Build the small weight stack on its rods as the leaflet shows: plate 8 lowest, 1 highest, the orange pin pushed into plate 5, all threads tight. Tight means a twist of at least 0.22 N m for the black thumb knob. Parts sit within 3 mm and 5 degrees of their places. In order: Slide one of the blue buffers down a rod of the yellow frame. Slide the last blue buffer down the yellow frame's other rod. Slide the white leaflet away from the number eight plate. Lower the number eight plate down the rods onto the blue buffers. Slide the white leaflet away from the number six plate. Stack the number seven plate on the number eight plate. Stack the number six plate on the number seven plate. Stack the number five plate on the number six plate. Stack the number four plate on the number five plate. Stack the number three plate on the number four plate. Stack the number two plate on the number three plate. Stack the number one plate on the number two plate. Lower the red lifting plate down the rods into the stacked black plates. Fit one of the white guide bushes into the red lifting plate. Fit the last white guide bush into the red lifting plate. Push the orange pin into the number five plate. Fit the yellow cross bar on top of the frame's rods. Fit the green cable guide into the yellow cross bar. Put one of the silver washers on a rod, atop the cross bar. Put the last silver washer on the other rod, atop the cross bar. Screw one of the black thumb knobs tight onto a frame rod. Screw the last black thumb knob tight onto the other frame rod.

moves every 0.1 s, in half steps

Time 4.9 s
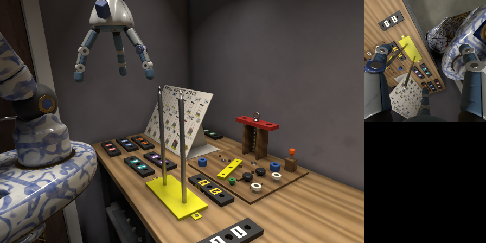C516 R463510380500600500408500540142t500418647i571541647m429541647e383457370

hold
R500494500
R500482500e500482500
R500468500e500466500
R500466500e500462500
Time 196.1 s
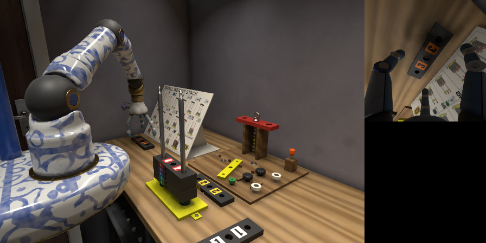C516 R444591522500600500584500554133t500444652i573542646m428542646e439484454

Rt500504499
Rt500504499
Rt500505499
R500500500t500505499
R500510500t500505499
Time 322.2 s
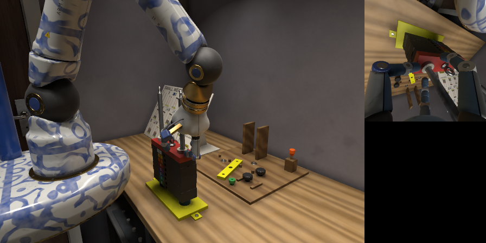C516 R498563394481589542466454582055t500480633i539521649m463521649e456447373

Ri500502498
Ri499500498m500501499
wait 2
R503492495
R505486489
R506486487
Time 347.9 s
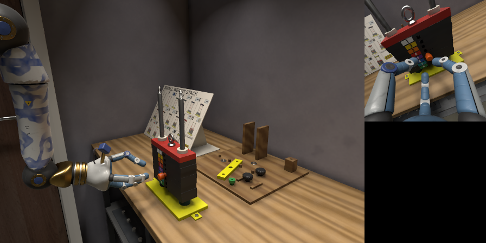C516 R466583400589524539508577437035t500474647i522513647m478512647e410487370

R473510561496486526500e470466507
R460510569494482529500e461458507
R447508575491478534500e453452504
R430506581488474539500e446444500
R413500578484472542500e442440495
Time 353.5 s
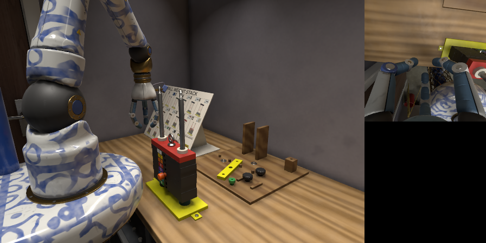C516 R465561451500600500517500401034t500474647i522513647m478512647e446446391

R561500495500486500500
R587500495500480500500
R607500493500474500500
R619500493500472500500
R624504493501470498500
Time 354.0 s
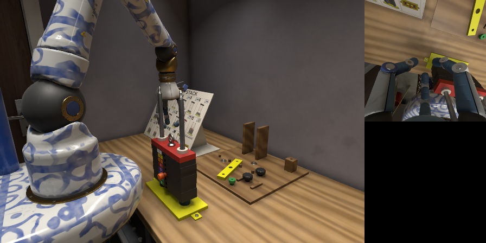C516 R488561449499600500535500406034t500474647i522513647m478512647e455449394

R622510492499470497500
R622522492499468497500
R616536493501468498500
R609552494501466498500
R603564492501466498500
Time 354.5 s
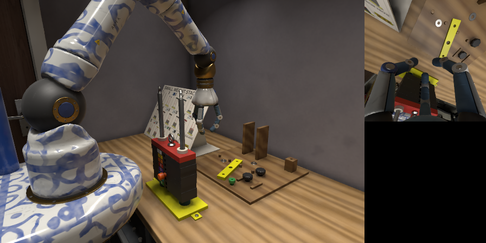C516 R520568448499600500561500421034t500474647i522513647m478512647e474460399

R592576495501468498500
R579580497501472498500
R560572497501476498500
R543560498501482498500
R526544499501488498500
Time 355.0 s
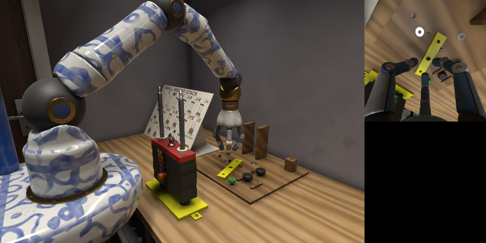C516 R539587447499600500578501438034t500474647i522513647m478512647e491477403

R514526499501492498500
R506512501
R502504501
hold
hold
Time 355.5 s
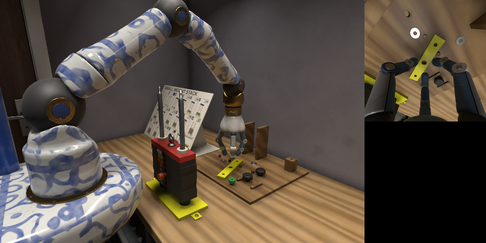C516 R541591447499600500581500441034t500474647i522513647m478512647e493480404

Rt500505500i509505500m491505500
Ri514508502m487508502
Ri515508503m485509503
Ri515508502m485509502
Ri515508500m486509500
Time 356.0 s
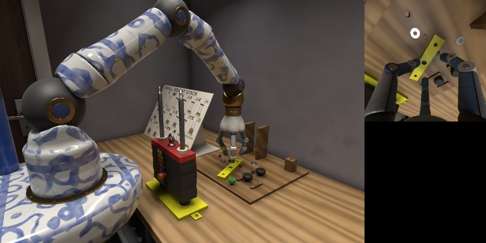C516 R541591447500600500581500441059t500479647i540523649m460523650e493479404

Ri513508499m488507499
Ri512507498m488507498
Ri510506498m489506498
hold
hold
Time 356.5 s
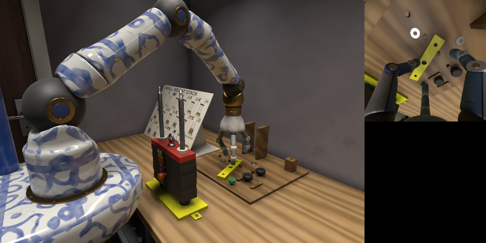C516 R541591447500600500581500441083t500479647i555532647m444532647e493479404

hold
R498512499
R498528499499498497500
R497544498
R497552498500498500500
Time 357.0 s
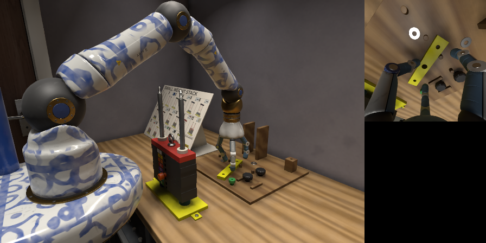C516 R541598446500600500581499442084t500479647i556532647m444532647e493482405

R499544497
R500528500
R500512500
Rt500499500
Rt500497500
Rm500500499
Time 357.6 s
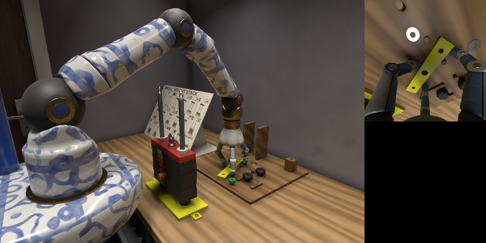C516 R541603446500600500581500442084t500479646i556532647m443532647e495486406

Rt500507501i492495500m508496500
Rt500514498i485491501m516492501
Ri486492501
Rt500508497m509495501
Ri494495501m506496501
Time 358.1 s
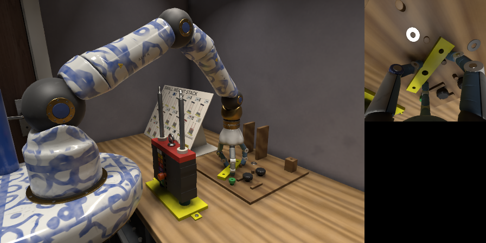C516 R541603447500600500581499442067t500486647i547528648m452528647e495486407

Ri496496500m504496500
Ri497496500
Ri498496500m503497500
Ri499496500m502497500
Rm501497501
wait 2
Rt500500499i502500499m502498499
Rt500500499
Rt500501500
Rt500499501m504497500
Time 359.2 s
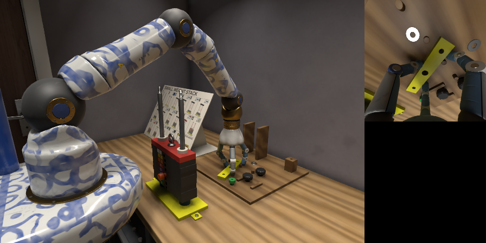C516 R541603446500600500581500442068t500486646i548529646m452529647e495486407

Rt500499500i500499500m500499500
Rt500506497i489493500m510493500
Rt500514493i479487498m520488498
Rt500519490i473483495m527483495
Rt500519489i479484495m522484495
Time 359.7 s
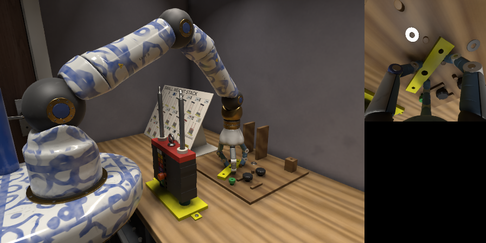C516 R541603447501600500581499442054t500486646i540527646m466526646e495486407

R498502499t500523488i479482494m516483495
Rt500521490i480481495m509483497
Ri481480495m508481497
hold
Rt500521489i482479494m507479496
R497502498
Ri483479494m506479496
Ri484478495
Rm505479497
R497500498
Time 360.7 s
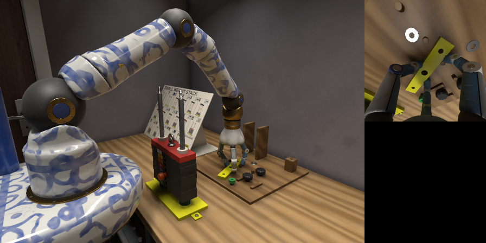C516 R541603447500600500582500442053t500486647i539526646m467525646e495486406

R497498498t501522488i485478495m503478497
R497494498
R497492498t501523488i487478495m502478497
R497486498
R498480499e498486492
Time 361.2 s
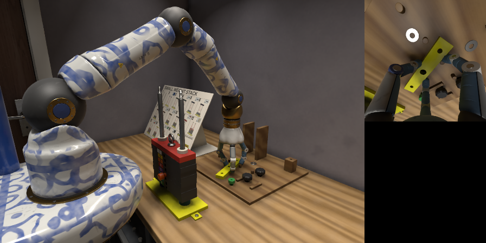C516 R541601446500600500581500442053t500483648i538524646m465522646e495485406

R498476499t501525486i489478495m502482497e499486490
R500472500
R500476500t501526485i490478495
R500482500
hold
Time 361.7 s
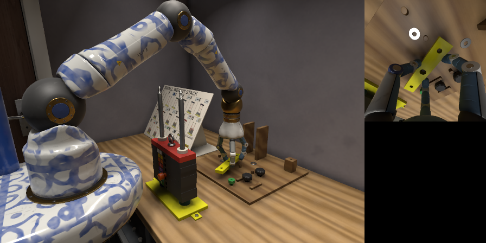C516 R541596446500600500581500442053t500483648i538524646m465521646e494482404

hold
hold
R491484495500494500500
R481466489500486500500t501527485i490479496
R463440480499476502500
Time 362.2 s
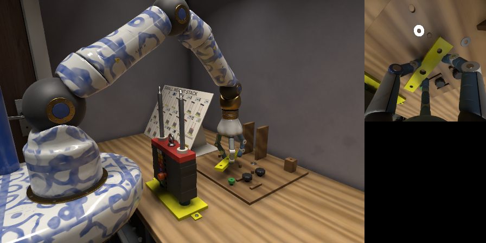C516 R538592445500600500585500448053t500483648i538524646m465521646e493478403

R448416473498464503500t501527485m502483497
R440398468498458503500t501527485
R433390464500454504500t501527484
R431388463499452506500t501527484
R431386463499452506500t501527484
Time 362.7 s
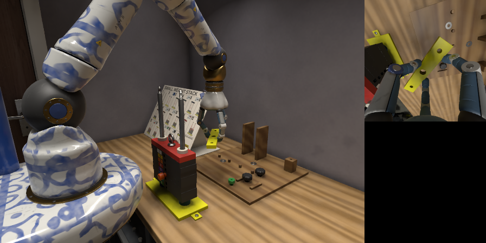C516 R522565436498600500599501486053t500483648i538524646m465521646e479457389

R431386463497452505500t501527484
R431388463497452505500t501527484
R433388464497452505500t501527484
R433388464499452506500t501527484m501483497
R433390464499454506500t502527484
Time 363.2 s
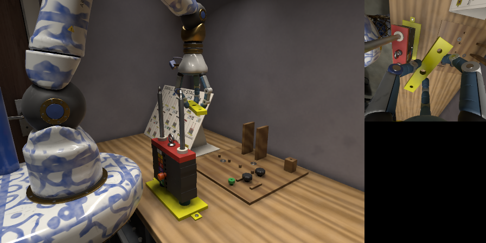C516 R504536426496600498595504530053t500483648i538524646m465521646e456443374

R434392467497456505500t502527484
R445410471498462503500t502527484
R455426477498468503500t502527484
R468448483498478503500t502527484
R480468490498486503500t502528484
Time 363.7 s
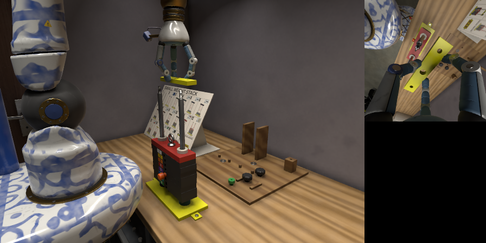C516 R492516419496600496583505555053t500483648i538524646m465521646e439440365

R493484496t502528484
R498492499t502528484i489479495
Rt502528484
Rt502528484
R499498497t502528484
R496498491t502528484
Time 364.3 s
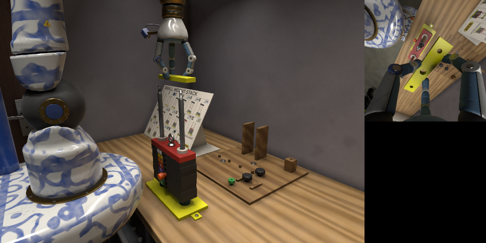C516 R491515419495600496582507557053t500483648i538524646m465521646e438440364

R492500483t502528484
R486500473t502528484
R480502467t502528484
R482506468t502528484
R487510476t502528484
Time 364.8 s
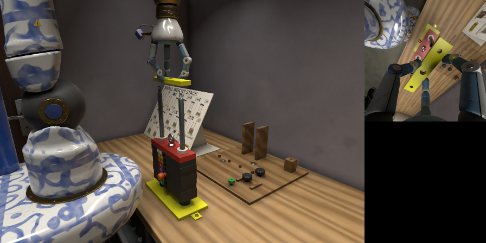C516 R487517412495600496582506557053t500483648i538524646m465521646e431440361

R494514487t502528484
R499516495t502528484
R500516500t502528484
R500514500t502528484
R500510500t502528484i490479496
